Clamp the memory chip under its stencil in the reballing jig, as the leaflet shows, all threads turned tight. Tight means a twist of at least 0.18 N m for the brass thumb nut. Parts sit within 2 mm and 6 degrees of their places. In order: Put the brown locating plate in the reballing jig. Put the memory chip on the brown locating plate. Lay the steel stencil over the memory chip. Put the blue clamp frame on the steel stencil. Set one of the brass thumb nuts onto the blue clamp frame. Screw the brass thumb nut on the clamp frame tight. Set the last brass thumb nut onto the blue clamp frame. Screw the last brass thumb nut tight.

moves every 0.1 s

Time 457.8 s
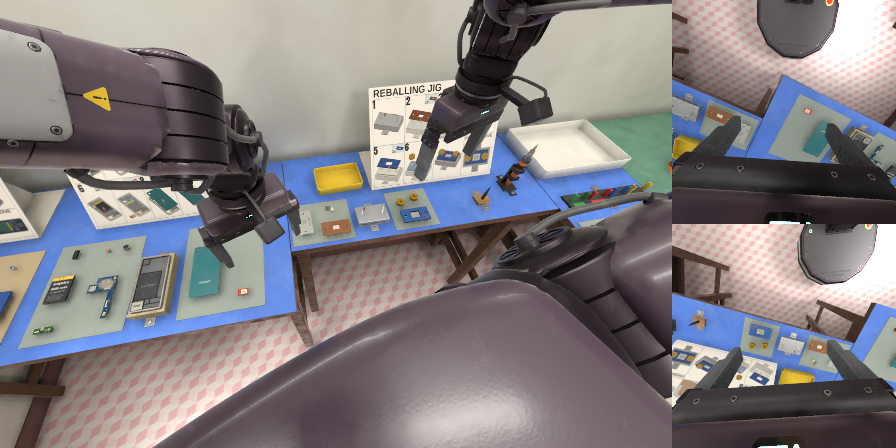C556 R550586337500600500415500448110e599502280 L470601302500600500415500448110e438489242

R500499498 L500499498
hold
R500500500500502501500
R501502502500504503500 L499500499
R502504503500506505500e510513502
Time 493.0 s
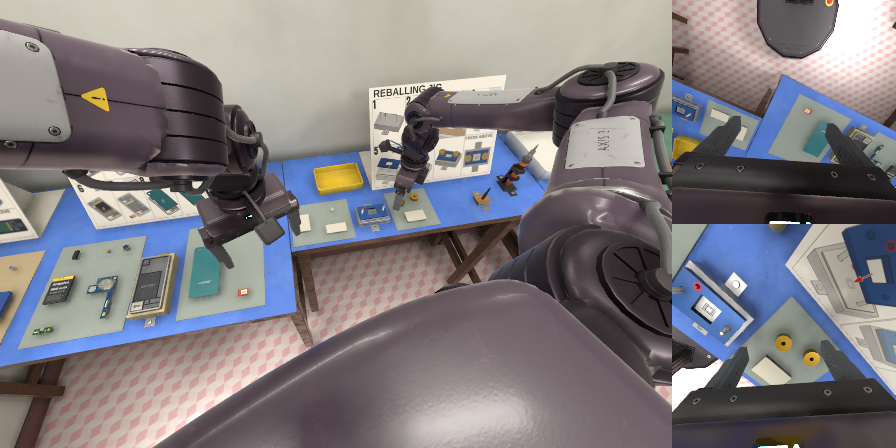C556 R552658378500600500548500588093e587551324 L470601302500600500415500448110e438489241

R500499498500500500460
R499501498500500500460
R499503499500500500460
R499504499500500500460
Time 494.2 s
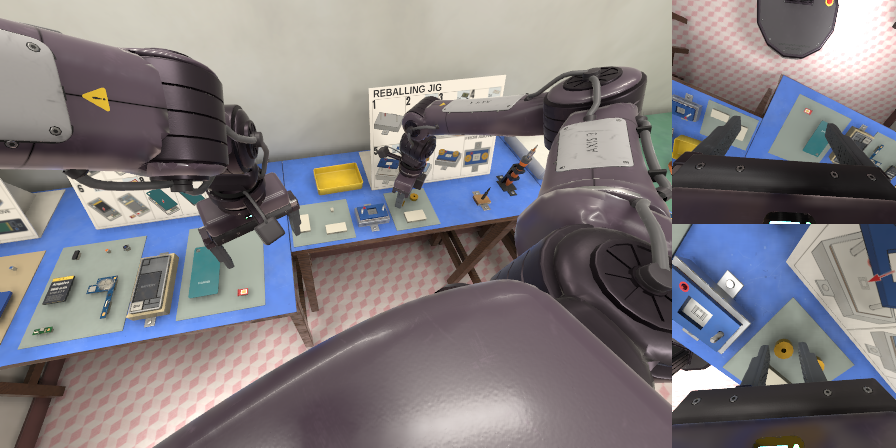C556 R551663378500600500548500588036e585553325 L470601302500600500415500448110e438489241

R500503499
R500503498
R499503498
R499502499
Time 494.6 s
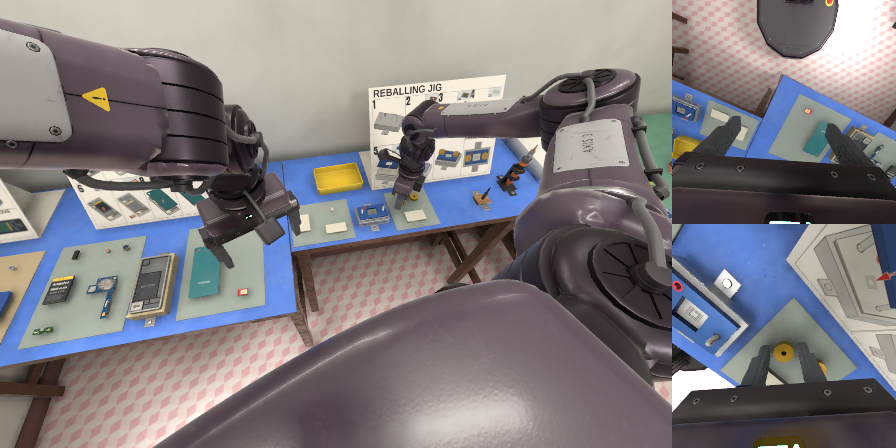C556 R551665378500600500548500588036e584554325 L470601302500600500415500448110e438489241

hold
hold
R500499498500500500478
hold
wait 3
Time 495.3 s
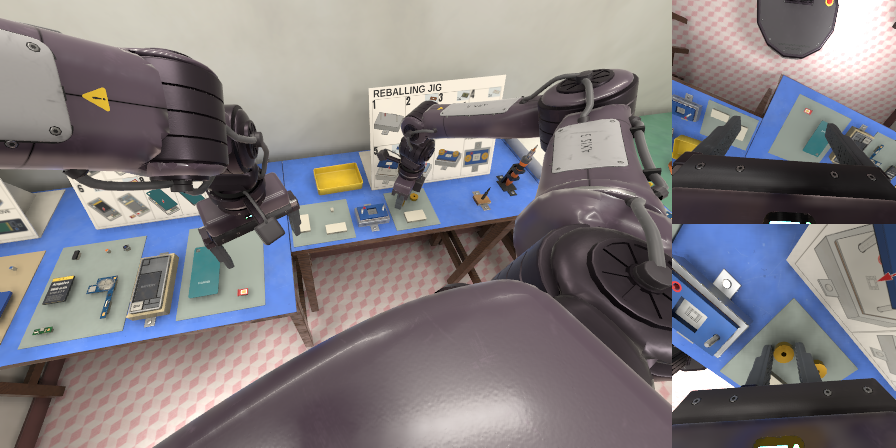C556 R551665378500600500548500588025e584554325 L470601302500600500415500448110e438489241

hold
R500497499
R500485499
R499471498501498500500
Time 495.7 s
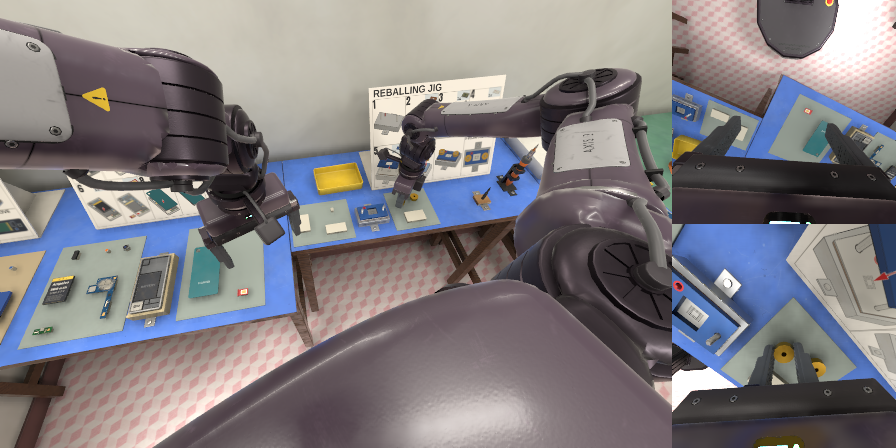C556 R551663378500600500548500588025e585553324 L470601302500600500415500448110e438489241

R492464493501486500500
R485466488500471500500
R479478484499458500500
R476492482499451500500e491490505
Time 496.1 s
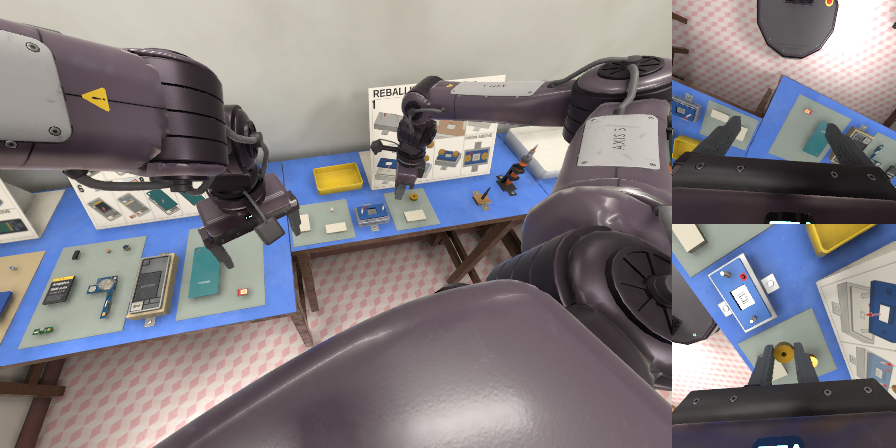C556 R547651375500600501519499598025e588549322 L470601302500600500415500448110e438489241

R476499483500452500500e490492506
R479499485500458500500
R485503487500469500500
R490505491500479500500
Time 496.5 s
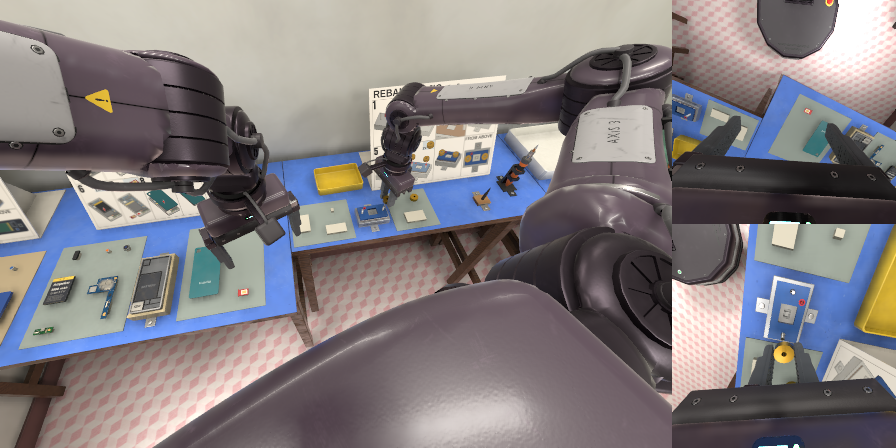C556 R538651369500600500453500589025e586547324 L470601302500600500415500448110e438489241

R495504495500489500500
hold
hold
hold
R500500498
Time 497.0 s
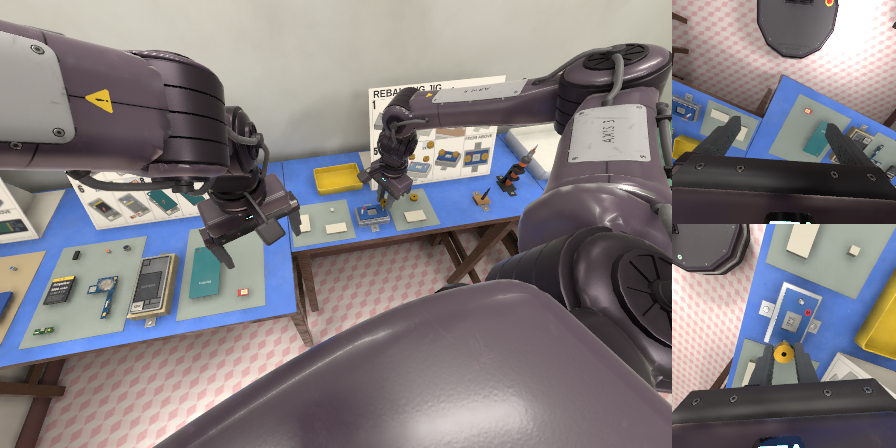C556 R536652367500600500442500581025e585547324 L470601302500600500415500448110e438489241

R500501498
R500502499
R500503499
R500504499
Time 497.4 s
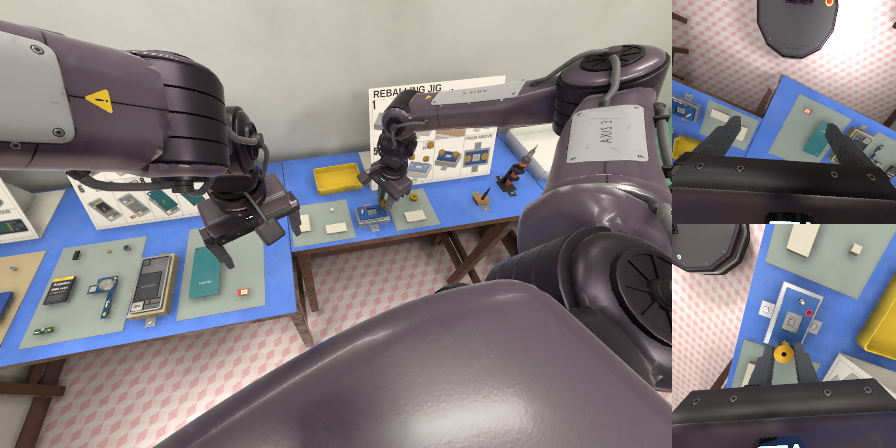C556 R536654367500600500442500581025e585547325 L470601302500600500415500448110e438489241

R500505499
R500505498
R500504498
R500504499
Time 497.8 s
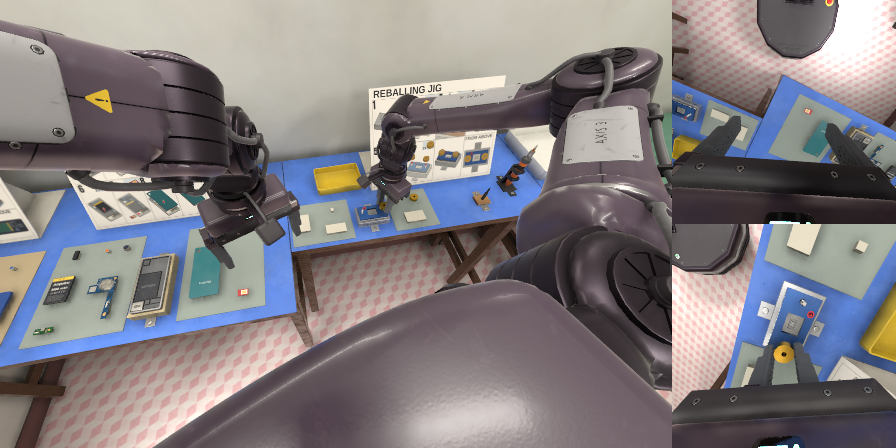C556 R536656367500600500442500581025e584548325 L470601302500600500415500448110e438489241

R500503499
hold
R500500498
hold
hold
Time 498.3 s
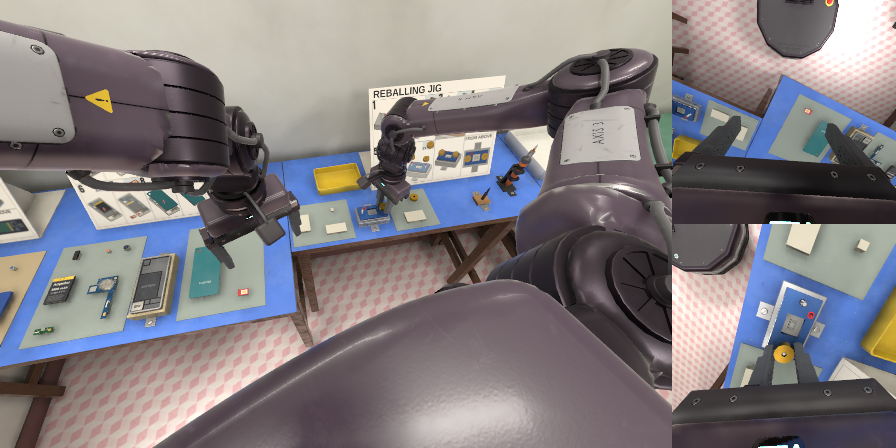C556 R536657367500600500442500581024e583548326 L470601302500600500415500448110e438489242

R500500498500509500500
R500500498500521500500
R500500498500536500500
R500500499500548500500
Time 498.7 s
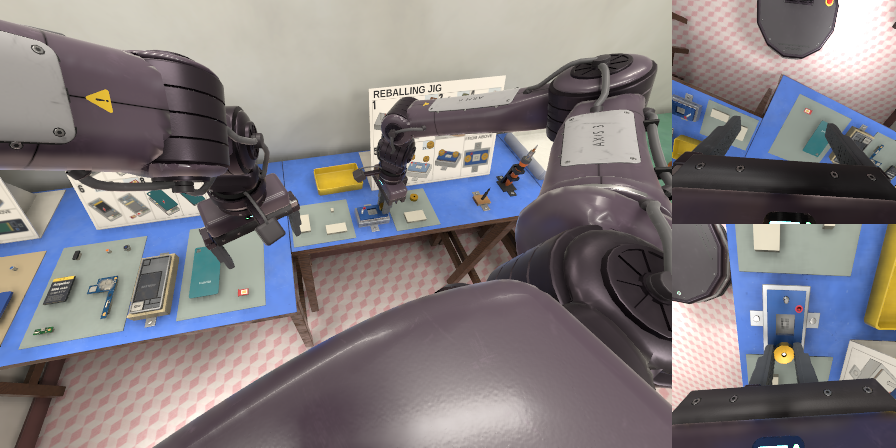C556 R536657367500600500469500595023e584550325 L470601302500600500415500448110e438489242

R500500499500553500500
R500500499500555500500
R500500499500555500500
R500499498500555500500
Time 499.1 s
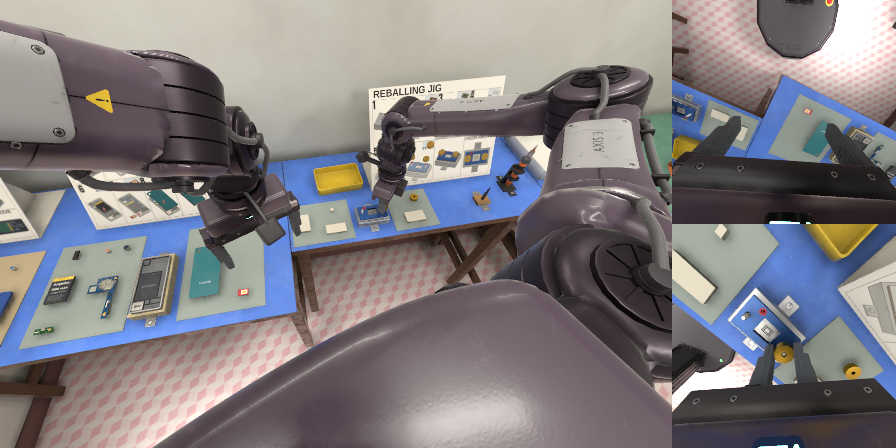C556 R536657368500600500557500582023e585553325 L470601302500600500415500448110e438489242

R500499498500554500500
R500499498500554500500
R500499498500555500500
R500499498500554500500
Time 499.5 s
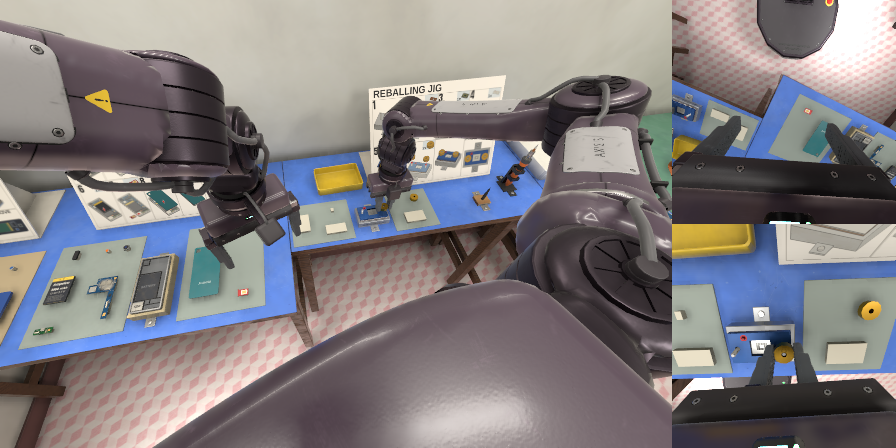C556 R536657367500600500599500514023e586555324 L470601302500600500415500448110e438489241

R500499498500554500500
R500499498500554500500e497502503
R500499498500554500500
R500499498500554499500
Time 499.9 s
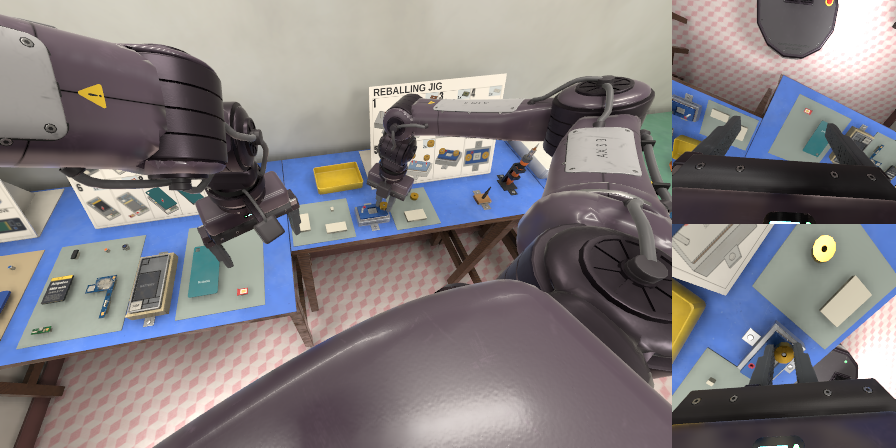C556 R536656368500600500584500445023e587555323 L470600302500600500415500448110e438489241

R500499498500555500500e497502502
R500499498500555500500
R500499498500554500500
R500499498500554500500
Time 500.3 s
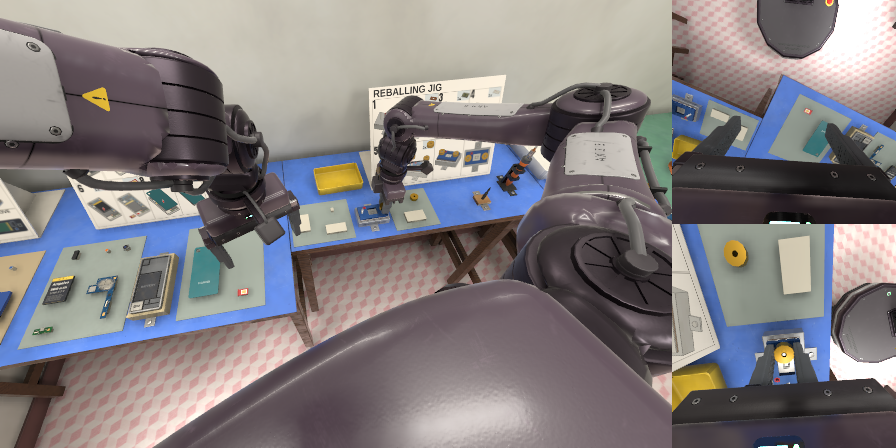C556 R536657367500600500506500400023e587557323 L470601302500600500415500448110e438489241

R500499498500554500500
R499499498500555500500
R499499498500555500500e497502502
R499499498500554500500
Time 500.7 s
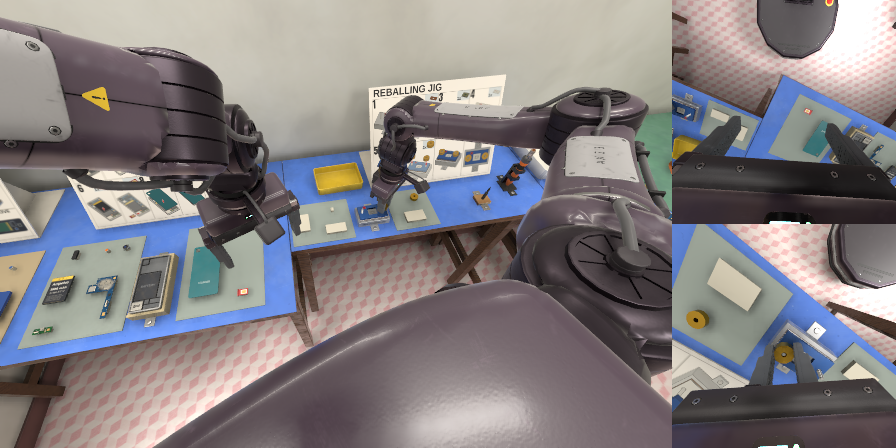C556 R536657367500600500431500428023e588559323 L470601302500600500415500448110e438489241

R499499498500554500500
R499499498500554500500
R499499498500554500500
R499499498500552500500e497501502
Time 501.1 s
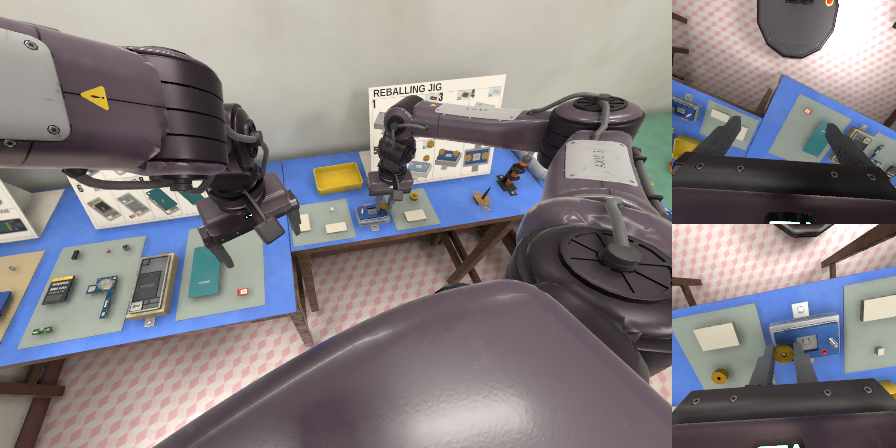C556 R536657367500600500400500501023e588561322 L470601302500600500415500448110e438489241

R500499498500541500500
R500499498500526500500
R500499498500513500500
hold
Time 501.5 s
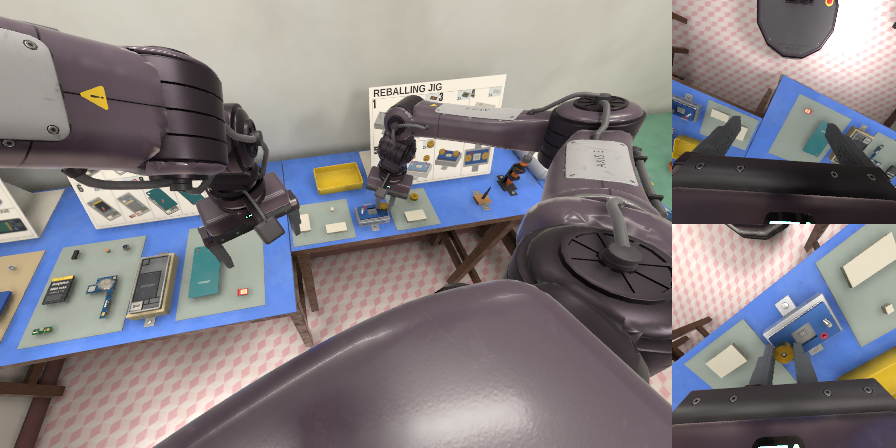C556 R536657367500600500406500535023e588560322 L470601302500600500415500448110e438489241

hold
R500499499500499500510
hold
R500499499500496500500
R500499499500490500500
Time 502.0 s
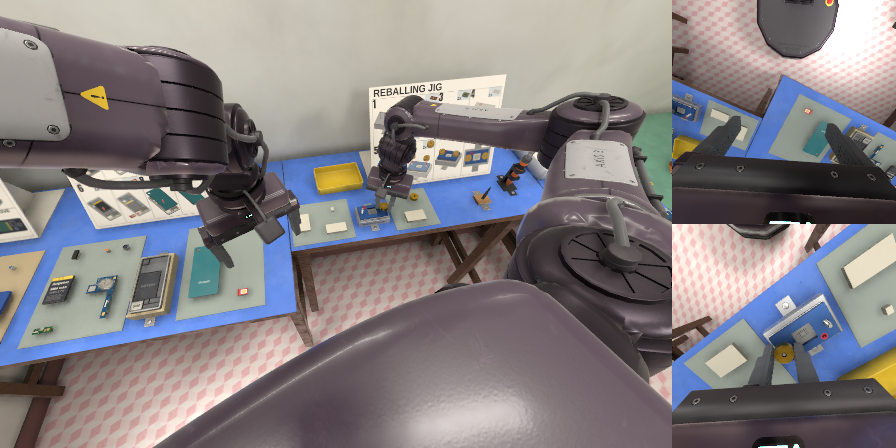C556 R536657367500600500405500532032e588561322 L470600302500600500415500448110e438489241

R499499499500471500500
R499499499500452500500
R500498499500444500500
R500498499500443500500
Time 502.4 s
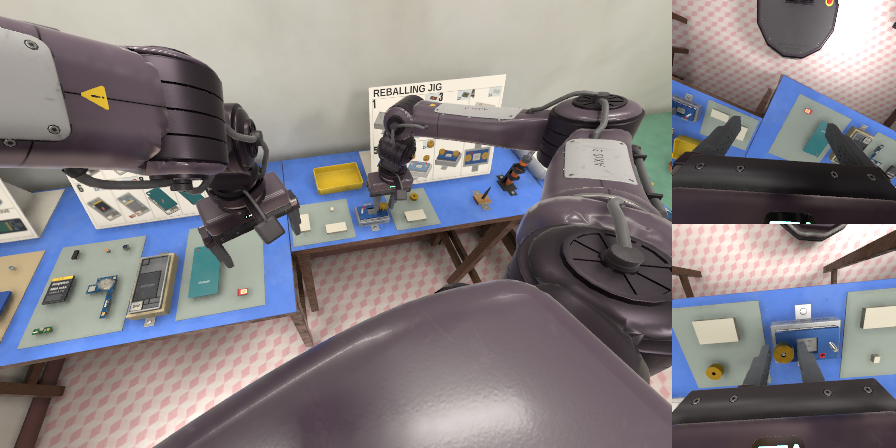C556 R536657367500600500404500471033e588560322 L470601302500600500415500448110e438489241

R500499499500442500500e496495503
R500499498500442500500
R500499499500442500500
R500499499500442500500
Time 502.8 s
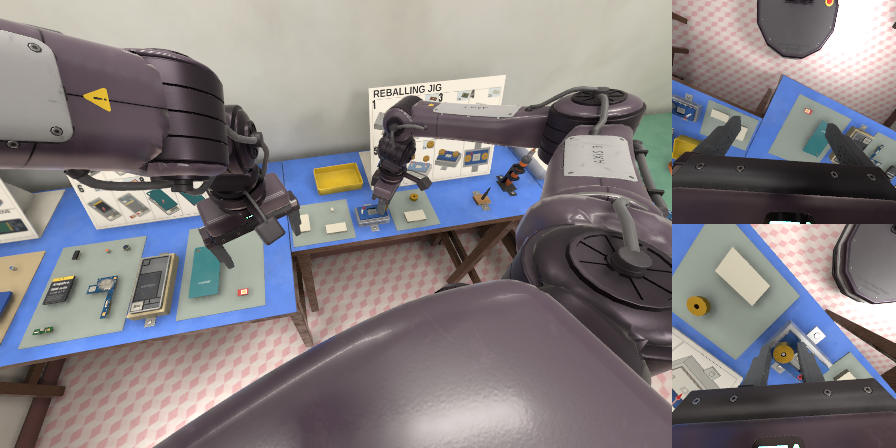C556 R536657367500600500461500408033e587559323 L470601302500600500415500448110e438489241

R500499499501442500500
R499499498501442500500e498494502
R500499498500443500500
R500498499500442500500
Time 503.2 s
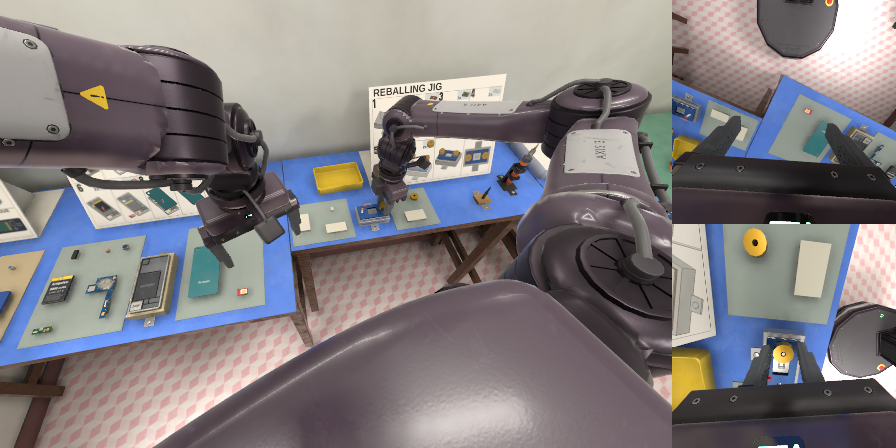C556 R536657367500600500546500411033e587556323 L470600302500600500415500448110e438489241

R500499499500442500500
R499499499500442500500
R500499499500442500500e495495504
R500499498500442500500
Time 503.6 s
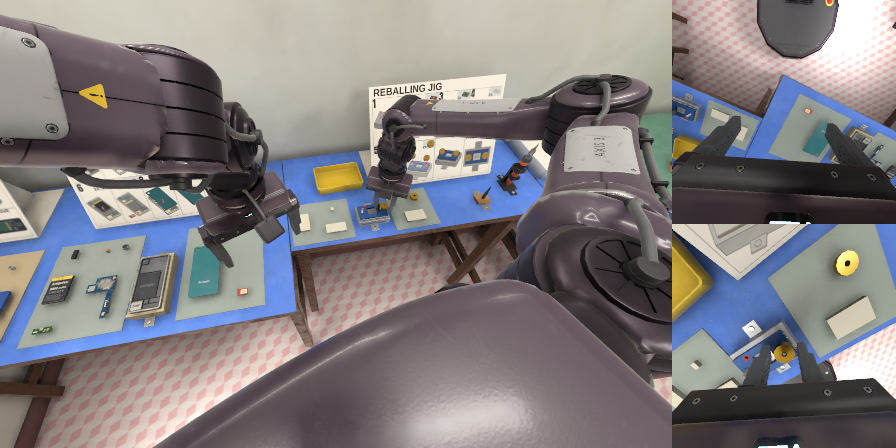C556 R536657367500600500598500479033e586555324 L470600302500600500415500448110e438489241

R500498498500442500500
R500498499500443500500
R499499499500443500500e495495503
R499499499500442500500
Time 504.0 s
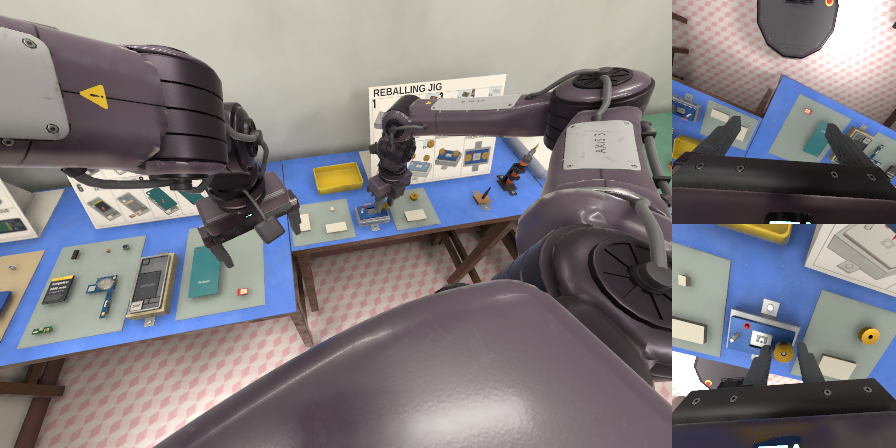C556 R536657367500600500579500562033e585553324 L470600302500600500415500448110e438489241

R500499499500442500500
R501499498500442500500e497494502
R500499498500442501500
R500499498500445500500
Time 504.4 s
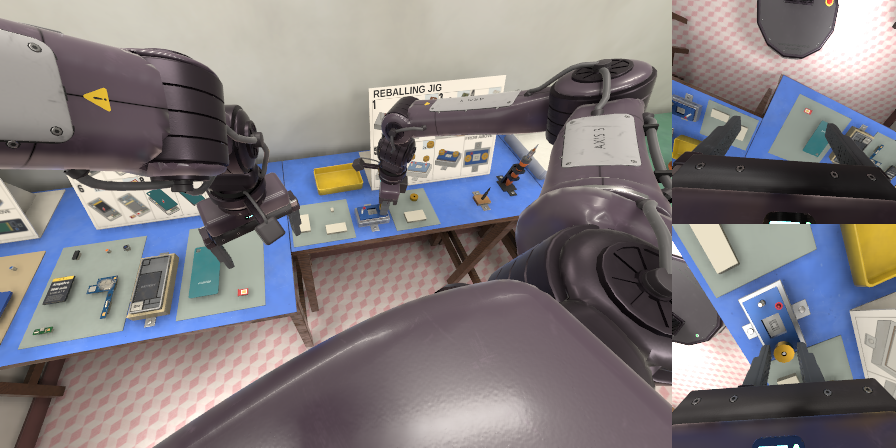C556 R536657367500600500502500600033e585551325 L470601302500600500415500448110e438489241

R500499499500458500500
R499498499500473500500
R499499499500487500500
R500499498
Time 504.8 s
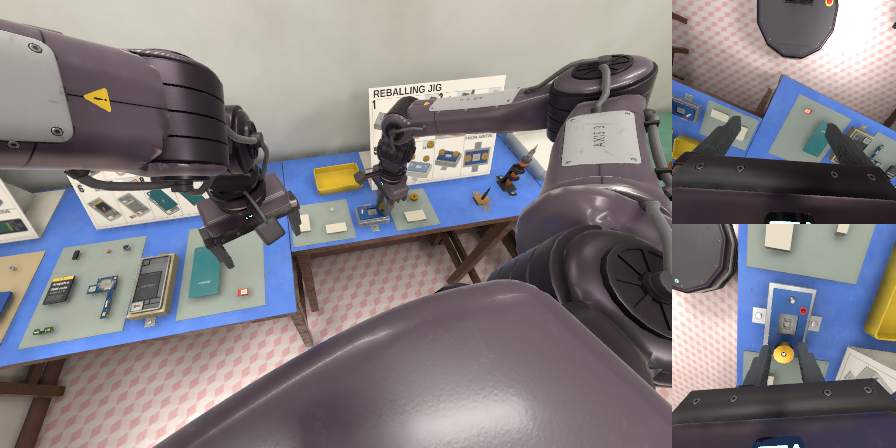C556 R536657367500600500458500591033e584550325 L470601302500600500415500448110e438489241

hold
hold
R500499499500501500481
hold
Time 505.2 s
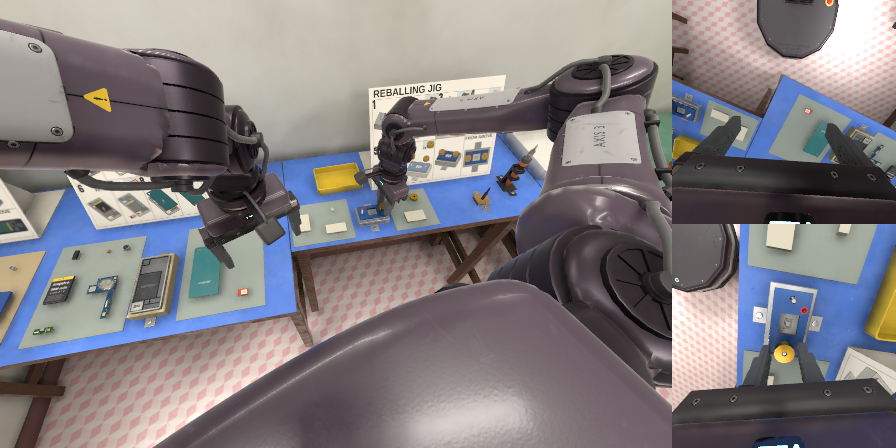C556 R536657367500600500459500591033e584550325 L470601302500600500415500448110e438489241

R500499498500504500500
R499499498500510500500
R500499499500529500500
R500499498500548499500e498502502
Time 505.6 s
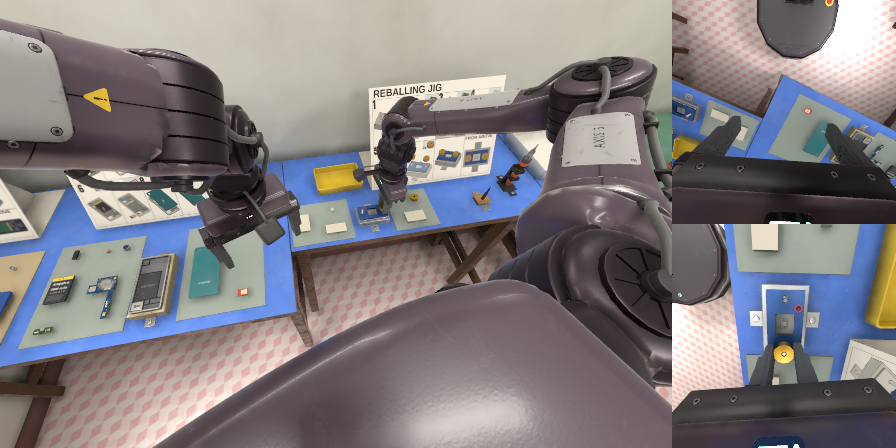C556 R536657367500600500479500598023e585551325 L470601302500600500415500448110e438489241

R500499498500556499500
R500499498500557500500
R500499498500558500500
R500499498500558500500
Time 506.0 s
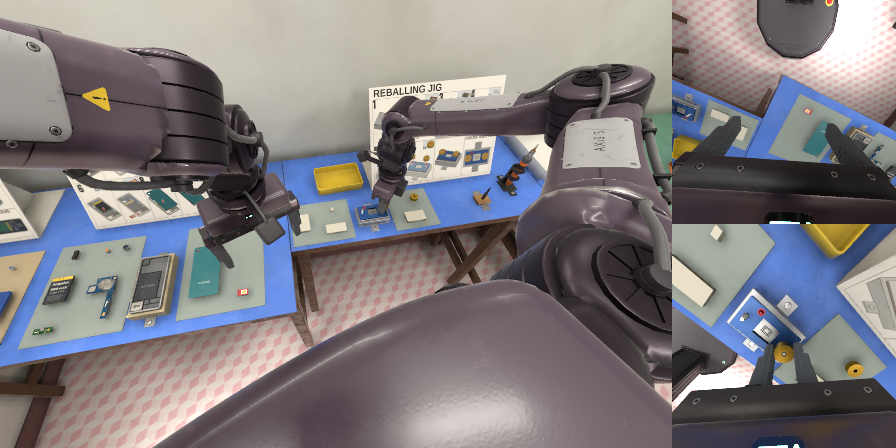C556 R536657367500600500561500580023e585553324 L470601302500600500415500448110e438489241

R500499498501558500500e499504502
R500499498500558500500
R500499498500558500500
R500499498500558499500
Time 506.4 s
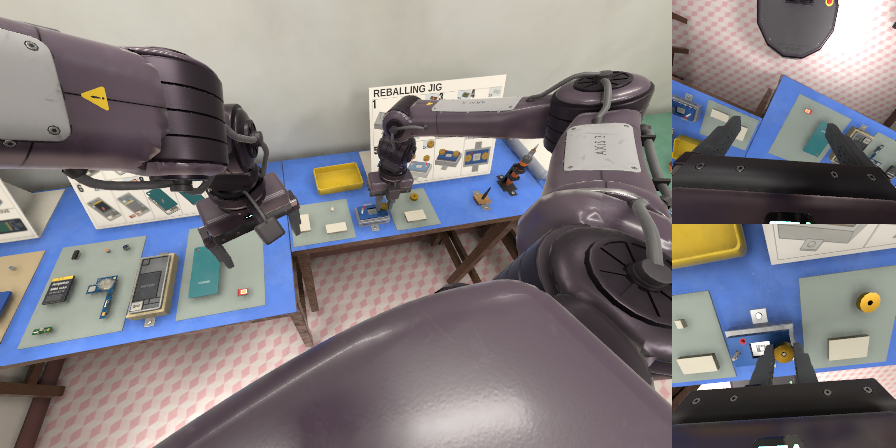C556 R536657367500600500600500504023e586554324 L470601302500600500415500448110e438489241

R500499498500558500500
R500499498500558500500e498503501
R500499498500558499500
R500499498500558499500
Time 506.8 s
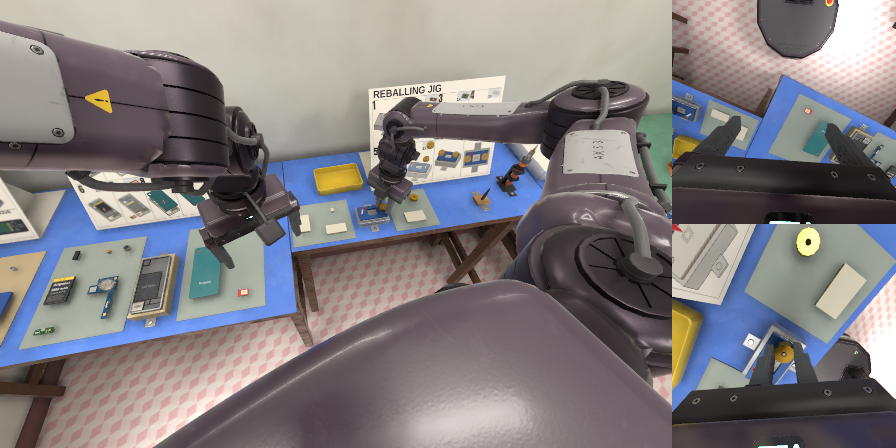C556 R536658367500600500567500425023e587557323 L470601302500600500415500448110e438489241

R500499498500558500500
R500499498500558500500
R499499498500558500500e496503503
R499499498500558500500
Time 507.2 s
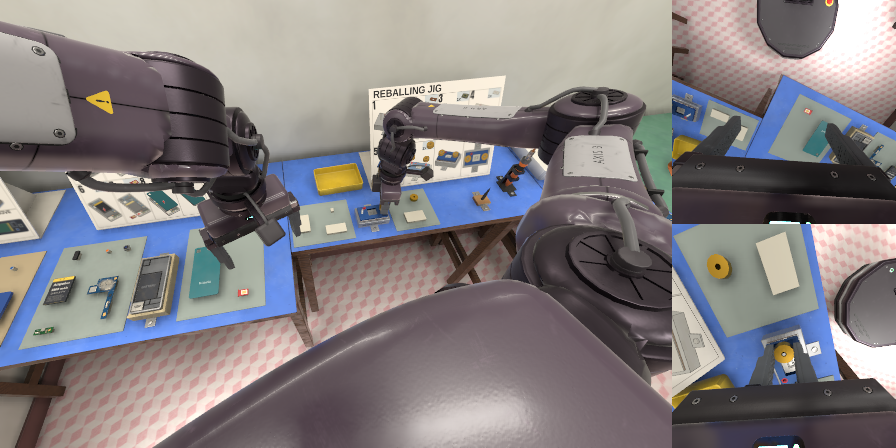C556 R536658367500600500485500401023e587558323 L470601302500600500415500448110e438489241

R499499498500558500500
R500499498500558500500
R500499498500558500500
R500499498500558500500
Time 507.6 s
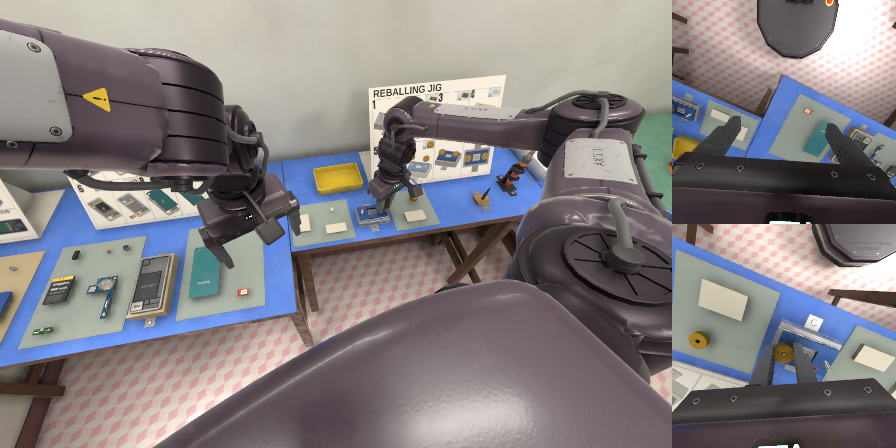C556 R536657367500600500414500449023e588560322 L470601302500600500415500448110e438489241

R500499498500558500500e497502502
R500499498500555500500
R499499498500542500500
R500499498500527500500
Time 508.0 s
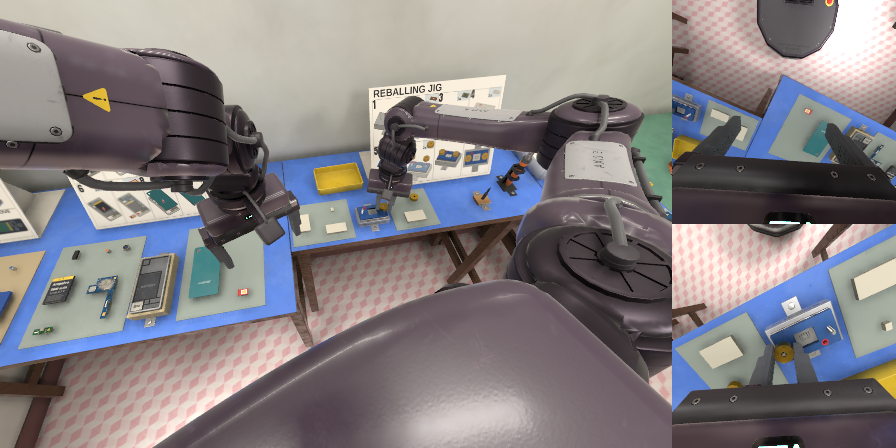C556 R536657367500600500402500518023e588561322 L470601302500600500415500448110e438489241

R500499498500513500500
hold
hold
R500499498500499500510
R500499498500498499500
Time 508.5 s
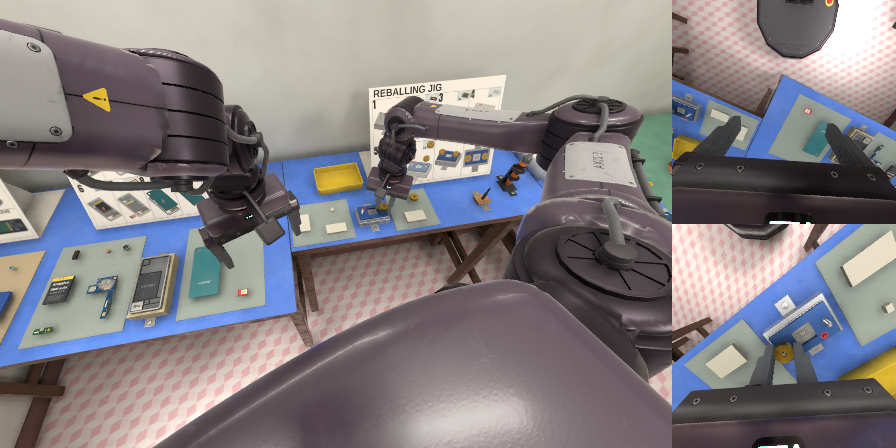C556 R536657367500600500406500535023e588561322 L470601302500600500415500448110e438489241

R500499498500496499500
R500499498500490500500
R500499498500471500500
R499498499500451500500
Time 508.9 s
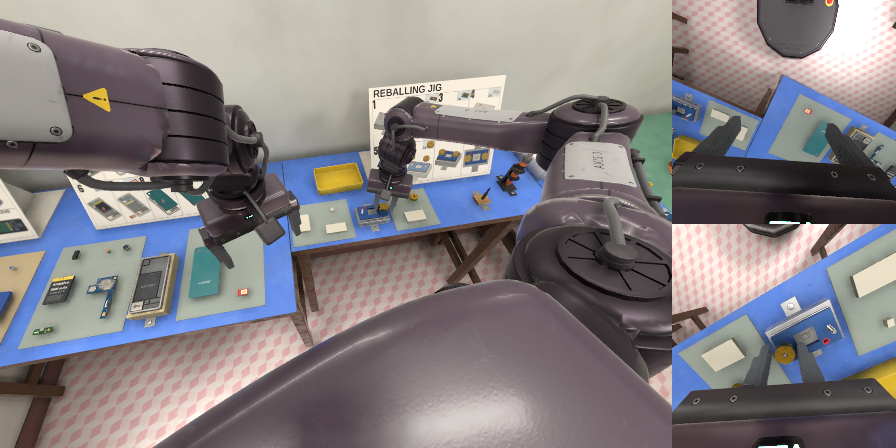C556 R536658367500600500401500513033e588561322 L470601302500600500415500448110e438489241

R499498500500443500500e495496504
R499499500500443500500
R499499499500442500500
R500499498500442500500
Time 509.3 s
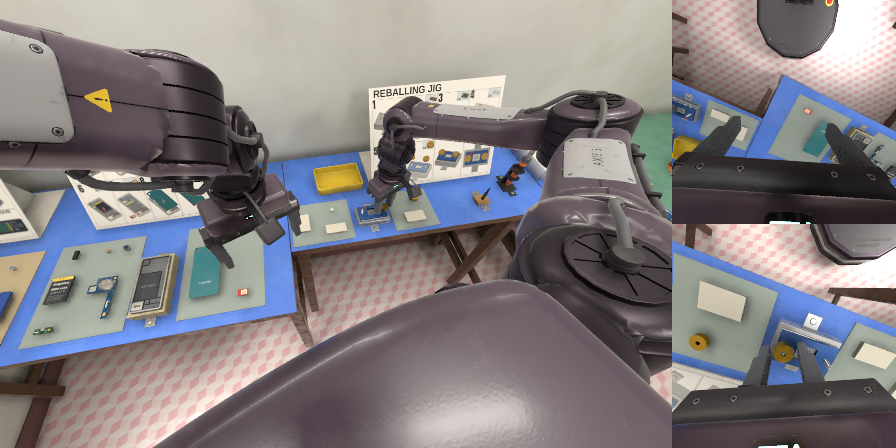C556 R536658367500600500426500433033e587560323 L470601302500600500415500448110e438489241

R500499498500442500500e498495502
R500499499500442500500
R500498499500442500500
R500499499500442500500
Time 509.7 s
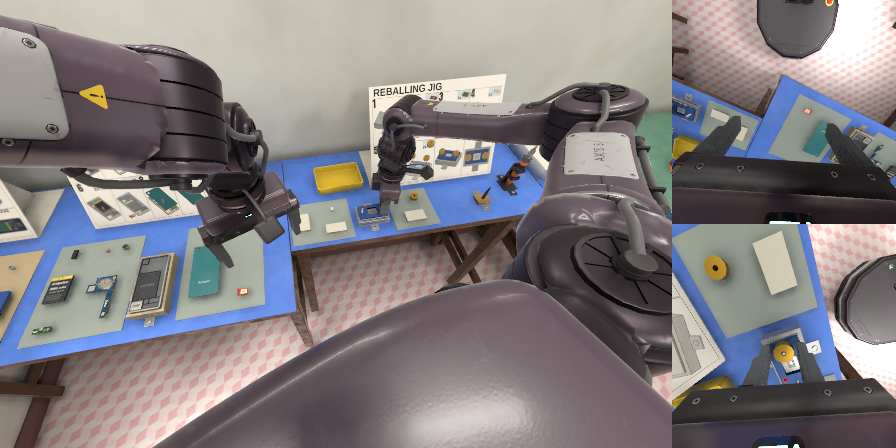C556 R536657367500600500504500400033e587557323 L470600302500600500415500448110e438489241

R500499499500442500500e496495503
R500499499500442500500
R500499498500442500500
R500499498500442500500
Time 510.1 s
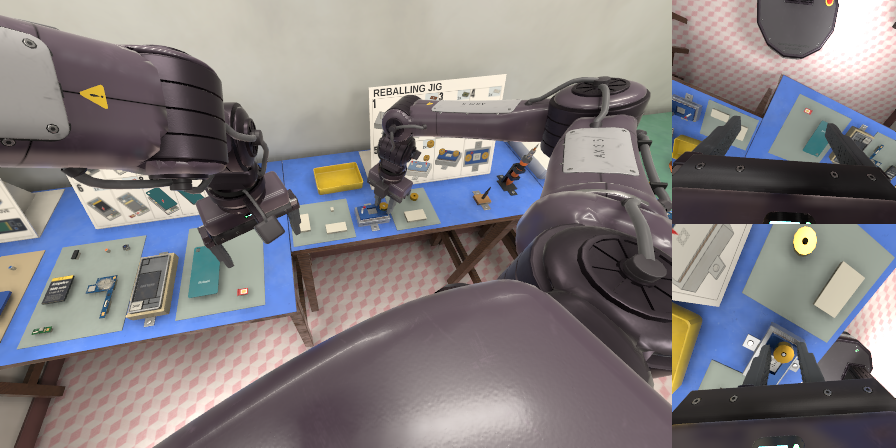C556 R536657367500600500580500440033e586556324 L470600302500600500415500448110e438489241

R499498499500443500500
R499499499500443500500e496494502
R500499499500442501500
R500499499500442501500
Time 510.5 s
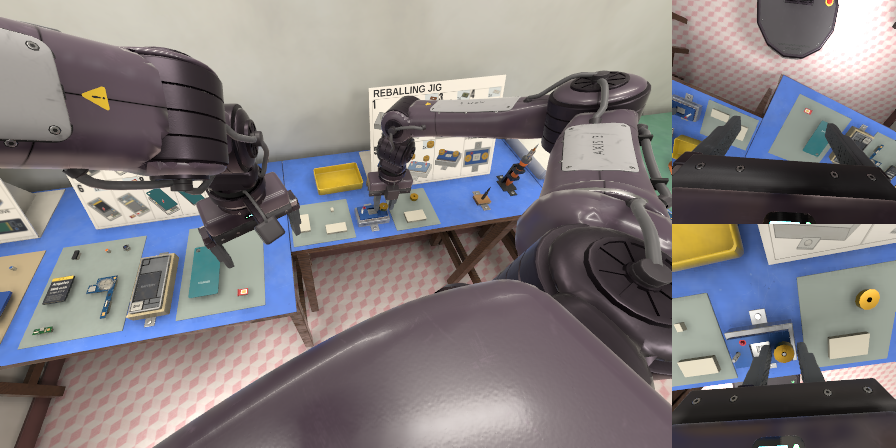C556 R536657367500600500597500523033e586554324 L470601302500600500415500448110e438489241

R500499498500442500500
R500499498500442500500e495493504
R500499499500442500500
R500498499500442500500
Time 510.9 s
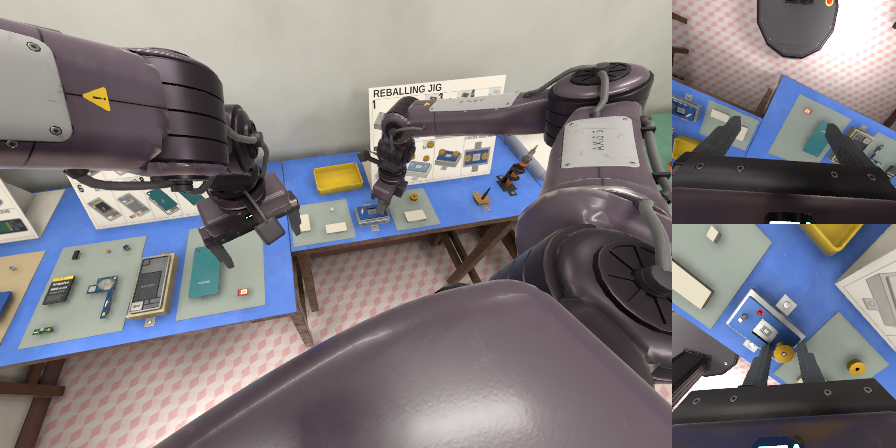C556 R536657368500600500544500590033e585552325 L470601302500600500415500448110e438489241

R500499498500443500500
R500499499500445501500
R499499499500458500500
R500499498500473500500
